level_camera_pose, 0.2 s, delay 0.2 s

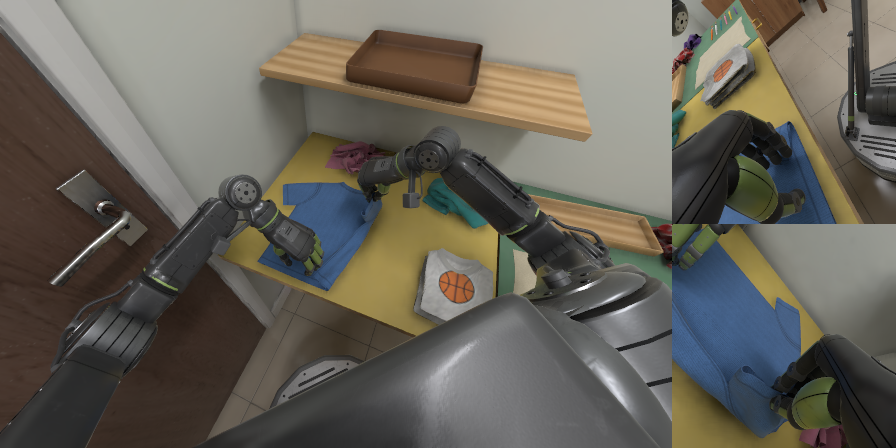R 93 487 437, 7 98 20, -94 0 34, 0, tips 15 40 125, 22 50 126, 2 47 125, -12 47 122, -28 49 109. L -89 547 272, 0 100 -1, -93 1 38, 36, tips 15 -21 124, 21 -72 125, 4 -72 125, -13 -73 121, -27 -75 110. Base. Head -23 54. Camera 586, 0 81 59, 100 0 0
R523622359507598520406500534000t500500500i500500500m500500500r500500500l500500500 L478637318500600499407501538036t500500500i500500500m500500500r500500500l500500500 B500500500 E500500

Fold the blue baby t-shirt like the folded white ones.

R516624362506598518405500531000t504534483i497480490m503492495
